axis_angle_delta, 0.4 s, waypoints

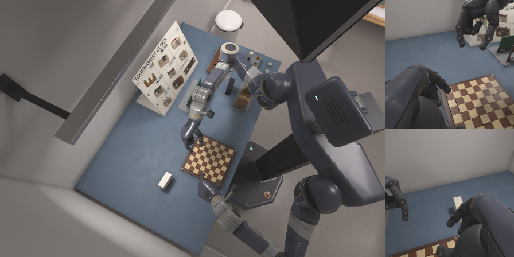R 433 -102 213, -19 62 -76, 95 30 0, 20, tips 15 23 124, 15 71 126, 6 43 74, -10 40 66, -21 39 60. L 400 45 183, -37 -44 -82, -77 64 0, 39, tips 15 -10 124, 15 -83 126, 6 -44 74, -10 -41 66, -22 -39 59. Base. Camera 538 155 1208, -11 -33 -94, -97 24 2

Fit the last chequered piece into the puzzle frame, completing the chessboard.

right position: 0.0 0.0 0.0; gripper: 2.0; thumb: 0.0 0.0 0.0; index: 0.0 0.0 0.0; middle: 0.0 0.0 0.0; ring: 0.0 0.0 -0.1; little: 0.0 0.0 0.0
left position: -0.3 0.3 0.4; rotation: 0.05 0.75 -0.66 0.4; gripper: 3.9; thumb: 0.0 0.0 0.0; index: 0.0 0.0 0.0; middle: 0.0 0.0 0.0; ring: 0.0 0.0 0.0; little: 0.0 0.0 0.0
base: 0.0 0.0 0.0
